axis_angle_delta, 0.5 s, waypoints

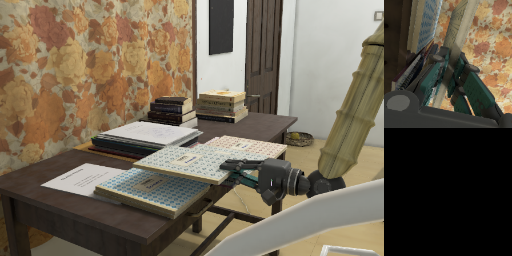R 959 -174 82, 84 -55 1, -1 1 100, 10. Base. Camera 1115 668 426, -7 -96 -27, -100 8 -1

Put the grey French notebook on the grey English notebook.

position: -7.8 -5.6 1.2; rotation: -0.24 -0.64 -0.73 1.4; gripper: 0.0
base: 0.0 0.0 0.0
